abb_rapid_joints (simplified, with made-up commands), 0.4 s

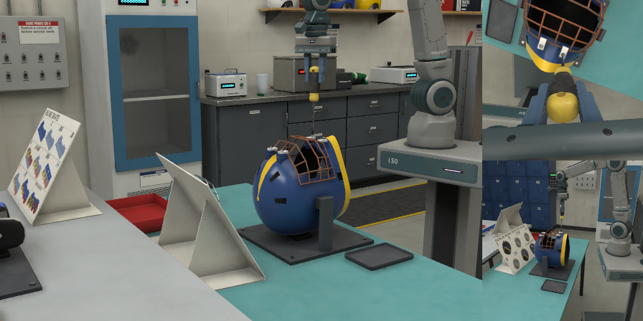R joints 33 6 8 104 -1 70 -37, 436 -181 1214, 0 -1 -100, 22 -97 1, 31. Torso joints 596. Base. Camera 1719 821 1331, -68 -70 -22, -71 70 -1
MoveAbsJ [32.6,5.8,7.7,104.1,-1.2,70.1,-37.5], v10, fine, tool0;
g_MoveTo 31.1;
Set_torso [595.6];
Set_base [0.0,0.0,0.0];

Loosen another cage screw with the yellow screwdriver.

MoveAbsJ [41.6,6.7,17.2,103.7,-2.6,69.6,-88.6], v100, fine, tool0;
g_MoveTo 21.4;
